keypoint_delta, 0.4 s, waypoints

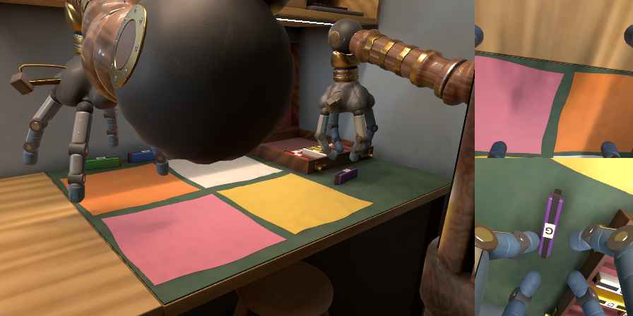R 291 248 951, 13 99 4, -23 -1 97, 54, tips 0 -37 179, 37 0 179, 0 37 179, -37 0 179. L -233 196 624, -8 99 11, -99 -8 -7, 195, tips 0 110 179, 110 0 179, 0 -110 179, -110 0 179. Base. Camera 324, 1 28 96, 100 -3 0

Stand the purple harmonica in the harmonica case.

R495502483492498486525501490t500500500i500500500m500500500r500500500 L500500500 B500500500
